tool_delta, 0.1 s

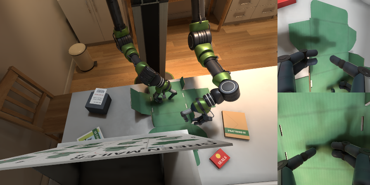R 68 799 457, 12 97 -19, -99 11 -9, 35, tips 0 -26 130, 12 25 130, -12 26 130. L 171 728 280, -35 89 -30, -93 -36 5, 27, tips 0 23 129, 12 -22 131, -12 -22 130. Base. Camera 806, -10 83 55, 99 12 0

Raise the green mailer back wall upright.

R497502510501500500509t500500500i500500500m500517509 L490491538498502500498t500499500i500500500m500500500
